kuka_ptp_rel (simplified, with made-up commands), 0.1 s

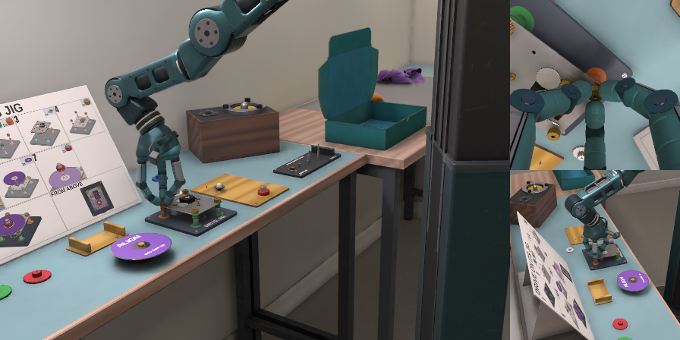R joints 21 46 23 0 -108 0, 479 -159 52, 0 -1 -100, 93 -37 0, 9, tips 0 -13 152, 12 7 152, -11 6 152. Torso joints 831. Base. Camera 177 1090 543, 8 -94 -32, -100 -7 -3

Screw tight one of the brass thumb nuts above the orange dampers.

PTP_REL {A1 1.46, A2 -2.83, A3 5.95, A4 6.61, A5 -0.69, A6 10.86}
GRIP(0.0)
